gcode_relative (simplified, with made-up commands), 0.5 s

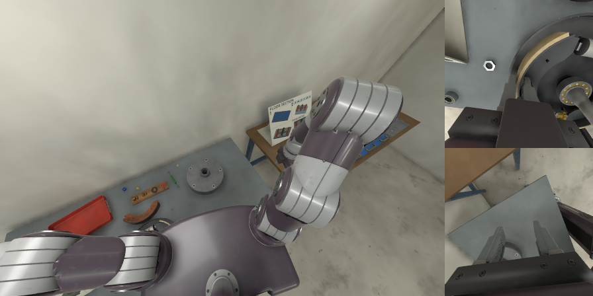R 261 -359 312, 0 -1 -100, -100 8 0, 54. L 99 392 87, 1 0 -100, 25 -97 0, 15. Base. Camera 11 -17 913, 57 -15 -81, -25 -97 0

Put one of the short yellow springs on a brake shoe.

T2 G91 G1 X0.1 Y-0.2 Z10.5
